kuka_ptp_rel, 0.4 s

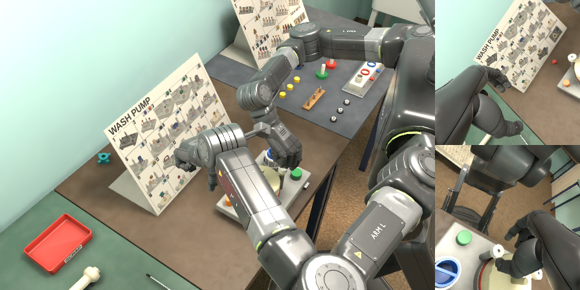R joints 70 19 -84 100 108 -88 -83, 279 2 974, 0 0 -100, -95 30 0, 21, tips 15 22 125, 15 72 126, 6 43 74, -10 40 66, -22 39 59. L joints 111 72 -101 118 96 -58 7, 421 251 1143, 1 0 -100, -77 64 0, 62, tips 15 -8 124, 24 -85 125, 7 -85 125, -10 -41 66, -22 -39 60. Torso joints 386. Base. Camera 170 861 1927, 23 -65 -72, -94 -34 1

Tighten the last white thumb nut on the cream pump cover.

R: GRIP(93.8)
R: SET_thumb({thumb_x 1.4, thumb_y -34.1, thumb_z -1.9})
R: SET_index({index_x 7.1, index_y 29.9, index_z -0.7})
R: SET_middle({middle_x -0.4, middle_y 55.8, middle_z 52.3})
L: GRIP(62.4)
